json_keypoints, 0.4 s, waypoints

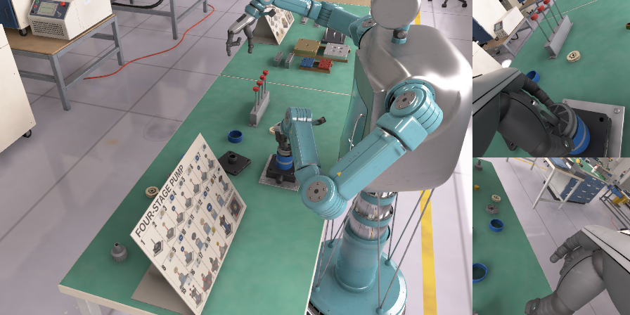R 508 -384 1107, -5 13 -99, 94 35 0, 45, tips 15 6 124, 15 87 126, 6 43 74. L 333 -37 915, -14 -8 -99, -53 85 0, 34, tips 15 -13 124, 15 -79 125, 6 -44 63. Base. Camera 456 1137 1783, 3 -79 -62, -100 -4 0
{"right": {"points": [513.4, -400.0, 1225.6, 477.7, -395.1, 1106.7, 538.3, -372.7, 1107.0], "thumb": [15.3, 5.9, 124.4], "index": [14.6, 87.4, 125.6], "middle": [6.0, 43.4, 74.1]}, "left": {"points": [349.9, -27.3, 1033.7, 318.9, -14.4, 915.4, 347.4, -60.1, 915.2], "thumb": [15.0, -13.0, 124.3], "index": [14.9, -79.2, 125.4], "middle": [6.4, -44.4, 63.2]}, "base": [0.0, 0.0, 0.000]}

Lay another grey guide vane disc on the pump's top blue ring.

{"right": {"points": [513.5, -399.7, 1225.5, 477.8, -394.8, 1106.5, 538.3, -372.4, 1106.8], "thumb": [15.2, 6.0, 124.4], "index": [14.6, 87.6, 125.6], "middle": [6.1, 43.3, 73.9]}, "left": {"points": [349.7, -27.3, 1029.0, 322.9, -21.1, 910.7, 343.4, -53.9, 910.6], "thumb": [16.2, -29.9, 122.2], "index": [16.8, -62.8, 122.5], "middle": [6.4, -44.5, 63.1]}, "base": [-0.2, -0.2, 0.000]}
